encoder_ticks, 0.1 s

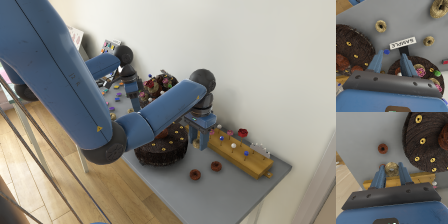R joints -6 8 95 0 -103 2, 482 -176 115, 0 0 -100, -6 100 0, 36. L joints -10 -4 109 2 -98 -15, 431 147 123, 12 -6 -99, 43 90 -1, 49. Torso joints 845. Camera 59 -595 620, 49 68 -54, 80 -59 -2
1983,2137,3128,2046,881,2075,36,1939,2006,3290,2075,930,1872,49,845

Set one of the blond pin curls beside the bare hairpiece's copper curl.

1906,2149,3122,2050,874,2153,31,2053,1996,3285,2110,954,1666,49,845
